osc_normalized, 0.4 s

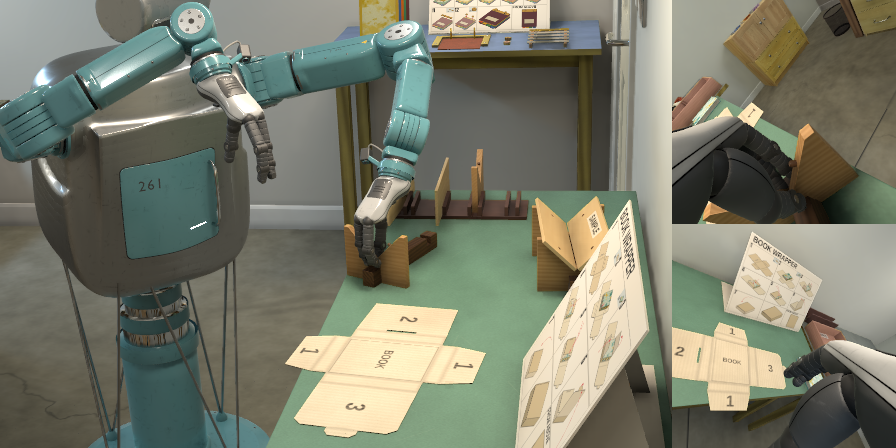R 585 -59 276, 0 0 -100, 100 0 0, 96, tips 15 -12 123, 21 106 124, 4 106 125. L 556 186 46, 0 0 -100, -42 91 0, 7, tips 15 -34 125, 24 -56 126, 4 -58 126. Base. Camera 2028 -837 777, -79 51 -35, 56 83 -6

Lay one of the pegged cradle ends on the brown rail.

[0.000, 0.000, 0.000, 0.000, 0.000, 0.000, -1.00, 0.000, 0.000, 0.000, 0.000, 0.000, 0.000, 0.000, 0.000, 0.000, 0.000, 0.000, 0.000, 0.000, 0.000, 0.000, 0.63, -0.001, 0.052, 0.000, -0.004, -0.051, 0.003, -0.002, -0.048, 0.002, 0.000, 0.000, 0.000]
